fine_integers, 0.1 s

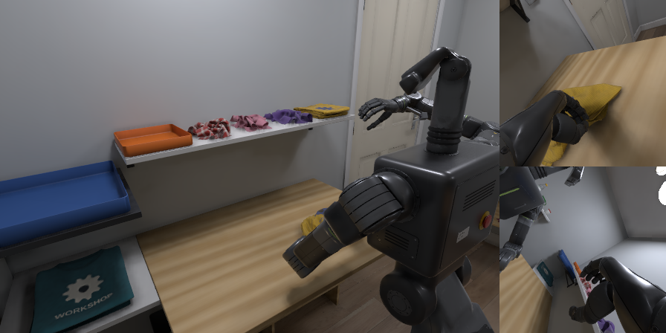R 393 -267 1247, 37 67 -65, -20 74 65, 60, tips 15 9 124, 21 84 126, 4 85 126, -13 85 121, -27 86 109. L 340 -145 838, 7 -4 -100, -85 53 -8, 0, tips 15 -46 121, 21 -58 125, 4 -56 124, -12 -55 122, -28 -56 109. Base. Camera -305 694 1493, 81 -47 -35, -52 -85 -5
39324,-26670,124682,-707,25177,10041,6027,1481,939,12448,2079,8444,12551,366,8488,12569,-1272,8507,12143,-2722,8645,10918,33996,-14467,83847,-15047,27142,-1075,0,1536,-4561,12107,2090,-5827,12509,419,-5627,12377,-1239,-5468,12170,-2792,-5647,10926,0,0,0

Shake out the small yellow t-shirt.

39327,-26892,124184,-329,25327,10164,6071,1497,940,12453,2076,8439,12554,379,8470,12548,-1270,8512,12138,-2714,8651,10915,33967,-12797,87479,-14672,27024,-1734,0,1736,-5761,11607,1985,-4730,12099,419,-5327,12277,-1239,-5452,12170,-2785,-5633,10926,1,19,2
